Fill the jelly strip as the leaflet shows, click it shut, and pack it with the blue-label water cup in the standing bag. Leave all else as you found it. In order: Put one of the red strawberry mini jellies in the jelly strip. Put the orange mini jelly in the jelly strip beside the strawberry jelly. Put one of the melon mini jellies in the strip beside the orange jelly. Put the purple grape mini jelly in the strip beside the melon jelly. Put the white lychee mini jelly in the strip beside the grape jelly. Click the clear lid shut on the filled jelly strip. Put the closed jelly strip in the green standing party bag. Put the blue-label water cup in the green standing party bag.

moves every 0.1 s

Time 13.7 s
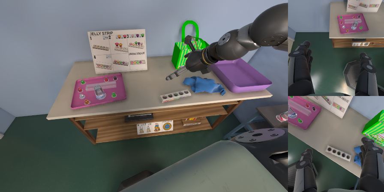C548 R538575360466573560571478567126t500425645i523574647m500574647r477574647e629524286 L383549268491573568600505508126t500576645i523426647m500426647r477426647e408506143 E478549

R500499499 L500499499
R500498499 L500498499
R500494499e500495500 L500495499e500495500
R500489499e500490500 L500490499e500490500
R500484499e500485500 L500485499e500485500
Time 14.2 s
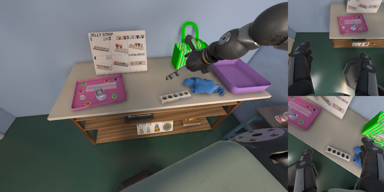C548 R538575360466573559571478567126t500425645i523574647m500574647r477574647e629524286 L383548268491573568600505508126t500576645i523426647m500426647r477426647e408506144 E478549

R500481499e500482500 L500480499e500482500
R500476499e500479499 L501476499e501480500
R500477499e500479499 L501477499e501480500
R501479499e500479499 L500479498e501481500
R500479499e500480500 L500479499e500481500
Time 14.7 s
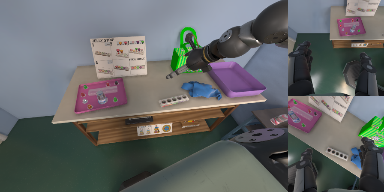C548 R538573360466573559571478567126t500425645i523574647m500574647r477574647e628524285 L383547268491573568600505508126t500576645i523426647m500426647r477426647e409506144 E478549

R500480499e500482501 L500481499e499481500
R500481499e500481500 L500481499e499480500
R500479499e500479500 L500479499e500480500
R500480499e500480500 L500480499e500480500
R500479499e500480500 L500479499e500480500
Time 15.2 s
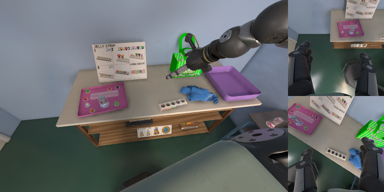C548 R538574360466573559571478567126t500425645i523574647m500574647r477574647e628524285 L383547268491573568600505508126t500576645i523426647m500426647r477426647e409506144 E478549

R500480499e500481500 L500480499e500480500
R501481499e500481500 L500481499e500481500
R501479499e500480500 L500480499e500481500
R500480499e500481500 L501480499e500481500
R500481499e500481501 L501481499e500481500
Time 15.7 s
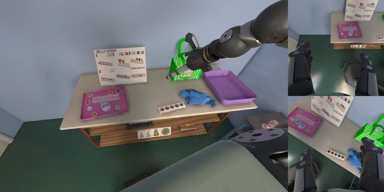C548 R538574360466573559571478567126t500425645i523574647m500574647r477574647e628524285 L383547268491573568600505508126t500576645i523426647m500426647r477426647e409506144 E478549

R500481499e500481500 L500481499e500481500
R500480499e500481500 L500480499e500481500
R500480499e500481500 L500480499e500481500
R500480499e500481500 L500481498e500481500
R500481499e500481500 L500482498e500481499
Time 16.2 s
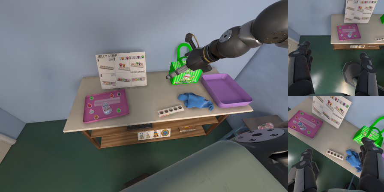C548 R538574360466573559571478567126t500425645i523574647m500574647r477574647e628524285 L383547268491573568600505508126t500576645i523426647m500426647r477426647e409506144 E478549

R500479499e500480500 L500479499e500480500
R500479499e500481500 L500479499e500480500
R501481499e500482500 L500482499e500481500
R500485499e501484501 L501485499e499482499
R500490499e501488502 L501490499e498486499
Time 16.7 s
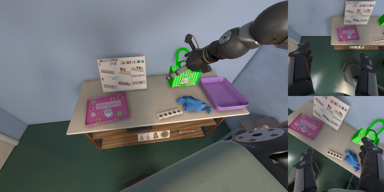C548 R538575360466573559571478567126t500425645i523574647m500574647r477574647e628524285 L383548268491573568600505508126t500576645i523426647m500426647r477426647e408506144 E478549

R500495499 L500495499e499493500
hold
hold
hold
hold
B501499498
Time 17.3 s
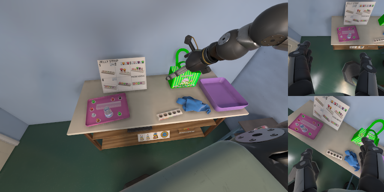C548 R538575360466573559571478567126t500425645i523574647m500574647r477574647e629524286 L383549268491573568600505508126t500576645i523426647m500426647r477426647e408505144 E478549

B504492491
B510481479
B516469467
L507498506 B521459456
B524451447
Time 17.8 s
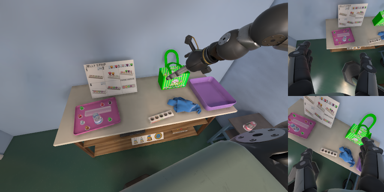C548 R539575360467573560571478567126t500425645i523574647m500574647r477574647e631524287 L384549268491572568600505508126t500576645i523426647m500426647r477426647e410505145 E478549

B525446443
B526444440
B526446442
B524451446
B520457453
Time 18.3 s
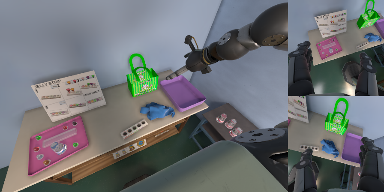C548 R538575359466573559571479567126t500425645i523574647m500574647r477574647e628524284 L383548267491573568600505508126t500576645i523426647m500426647r477426647e408506142 E478549

B516466462
B512477474
B506489487
hold
hold
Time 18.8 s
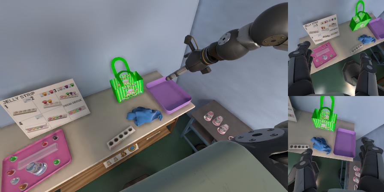C548 R537575359466573559571479567126t500425645i523574647m500574647r477574647e627523284 L382548267490573568600505508126t500576645i523426647m500426647r477426647e407506142 E478549

hold
hold
hold
hold
hold
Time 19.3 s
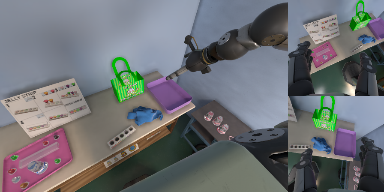C548 R538575360466573559571479567126t500425645i523574647m500574647r477574647e628524285 L383548268491573568600505508126t500576645i523426647m500426647r477426647e408505143 E478549

hold
hold
hold
E512502
E537505
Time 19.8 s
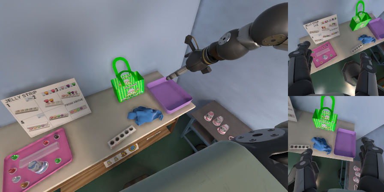C548 R539575359467573560572478566126t500425645i523574647m500574647r477574647e629524285 L383549269491573568600505507126t500576645i523426647m500426647r477426647e408505145 E478549

E571510
E601515
E618517
E619518
E604515
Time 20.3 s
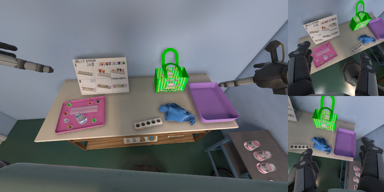C552 R598574324500573568595478523126t500425645i523574647m500574647r477574647e640522215 L418547321526573564590505458126t500576645i523426647m500426647r477426647e378504201 E507553

E574511
hold
hold
hold
hold
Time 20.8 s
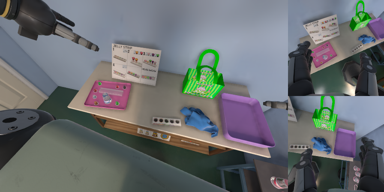C554 R619573297518573566598478498126t500425645i523574647m500574647r477574647e632521180 L444546340541573555577505436126t500576645i523426647m500426647r477426647e375503233 E522555

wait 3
Li500498499r500498499
Li500491496r500491496
Li500483491r500483491
Li500481489r500481489
Li500481487r500481487
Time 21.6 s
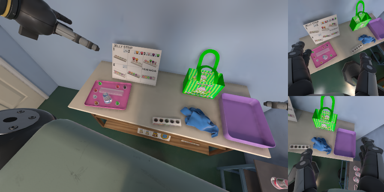C554 R619573296518573566598478498126t500425645i523574647m500574647r477574647e632521180 L444546340541573555577505436126t500576645i523411639m500426647r477411639e375503233 E522555

Li500486490r500486490
hold
hold
hold
Ri500502499r500502499
Ri500510496r500510496
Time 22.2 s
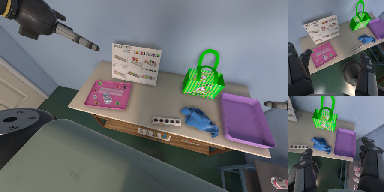C554 R619573296518573566598478498126t500425645i523575646m500574647r477575646e632521180 L444546340541573555577505436126t500576645i523397629m500426647r477397629e375503233 E522555

Ri500517491r500517491
Ri500515492r500515492
Ri500516490r500516490
Ri500515489r500515489
hold
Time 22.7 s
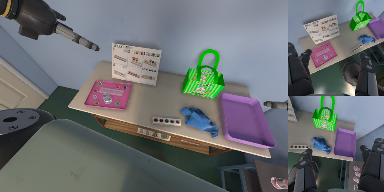C554 R619573296518573566598478498126t500424645i523600632m500574647r477600632e632521180 L444546340541573555577505436126t500576645i523397629m500426647r477397629e375503233 E522555

hold
Ri500504497r500504497
R497500501502506509500t500504500i500503497m500497500r500503497 L499501504496492494500t500497500m500504500e491509513
R491501504505517524500t500507500i500502498m500493500r500502498 L498502512488478484500t500493500m500507500e480522533
R487502508505525534500t500510500m500491500 L498505519482469476500t500490500m500510500e484518536
R486503509504527537500t500510500m500490500 L497508522480466475500t500489500m500510500e493506528
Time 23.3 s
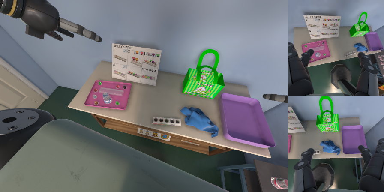C554 R616573298509574566597510476118t500431645i523602629m500567647r477602629e633524182 L444547345542572555589478461118t500569645i523397629m500433647r477397629e369509244 E522555

R487504508503528538500t500509500m500490500 L497511521479464475500t500491500m500510500
R488505507502527537500t500508500m500489500 L499512518480465475500t500492500m500510500
R488506506500526537500t500506499m500489499 L499515517480465476500t500494500m500511500
R488507506498526538500t500506499m500489499 L498517518479465477500t500494499m500511500
R488508507496526538500t500506500m500489500 L498520520480464477500t500494499m500511500
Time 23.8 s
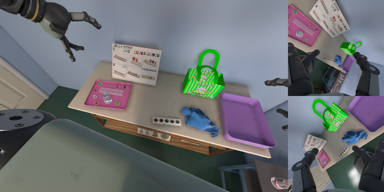C554 R608576303489574566544563436090t500442645i523602629m500550646r477602629e637534185 L442555356540574554569437536090t500558646i523397629m500449647r477397629e367511258 E522555

R487509507494526538500t500507500m500489500 L498523521480463478500t500493499m500511500
R490508505494522532500t500508500m500489500e508536513 L498521516483468482500t500492500m500512500
R494505503495515521500t500509500m500489500e508542516 L498514509489479489500t500491500m500512500
R495503501497509513500t500509499m500495500e504527512 L499509505494486493500t500491500m500512500
R496503499497507511500t500509499m500495500 L499507504495488494500t500491500m500505500
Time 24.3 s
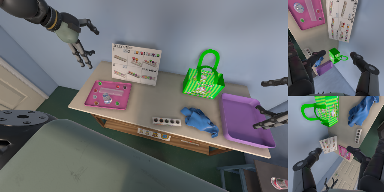C554 R603580306474572565485563424065t500452645i523602629m500536646r477602629e640551191 L441566364535577553520438576063t500547645i523397629m500466647r477397629e367514268 E522555

R496503499497507511500t500509500m500495500e500503500 L499508504495489494500t500491500m500505500
R496502500497507511500t500509500m500496500e501498499 L499508505495489495500t500491500m500503500
R495504501496508511500t500510500e500495498 L498509506494487494500t500490500
R494506503493513520500t500504500i500499501m500492499r500499501e501507504 L499517511491478490500t500493500
R491509505489520531500t500501500i500501500m500499500r500501500e501520507 L499528517487467485500t500495499i500501501m500510498r500501501
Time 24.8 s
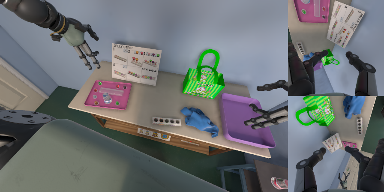C554 R601582307466570563456548424048t500464645i523602629m500530646r477602629e640552192 L441572369531579553489448584046t500535645i523397629m500471647r477397629e368516276 E522555

R489513507486523536500t500502500e500524507 L499535520486461482500t500499500i500500499m500501500r500500499
R488514507485523536500t500503500e499524506 L499538521487459481500t500497500m500499500
R488514506483522536500e499525510 L498538519489459480500t500496500
R488514505480522536500e498528512 L497538517490459477500i500498498r500498498
R487514505479521536500 L497536516492460474500i500498498r500498498
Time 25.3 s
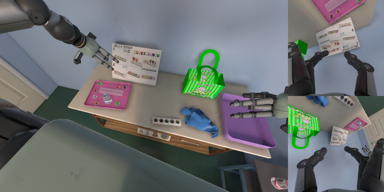C554 R594590311448561560417479448046t500466645i523602630m500530646r477602630e639565195 L439593380521581554418485555041t500531645i523401632m500472647r477401632e369526291 E522555

R487515505478521536500t500501500 L498534515493461473500
R489515505478519533500 L498531513493465473500
R490514505480516530500 L499528511494468474500i500498498r500498498
R489515505479516530500 L499527511494469474500e498563497
R489516505476517532500 L498528510494468471500e500575493
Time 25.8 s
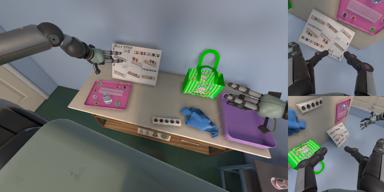C554 R588598315433548557440420498046t500467645i523602630m500530646r477602630e635581200 L439611388524577560407536491040t500530645i523403634m500472647r477403634e367551293 E522555

R488517506474516533500e490527508 L498529510493466469500i500498498r500498498e503565489
R488518506473516534500e489525508 L497530510493466469500e506554488
R489519506472515534500 L499528511493466468500i500497497r500497497
R489520505471514533500 L499529510492466468500
R488520505470513533500 L499530510491467468500i500495496r500495496
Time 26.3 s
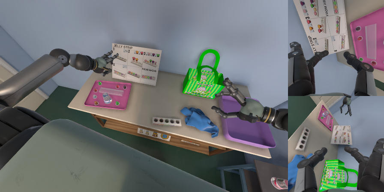C554 R581608318423533555504416555045t500467645i523602630m500530646r477602630e629595204 L438628394527569567467572439040t500530645i523405636m500472647r477405636e372582287 E522555

R488520506470512533500 L499530511491467468500
R488520506470512533500 L499530511491466468500
R488520505469511533500 L499530511491466469500i500496496r500496496
R488521505468509533500 L499532511490466469500i500496496r500496496
R488522505468509533500 L500535511489466469500
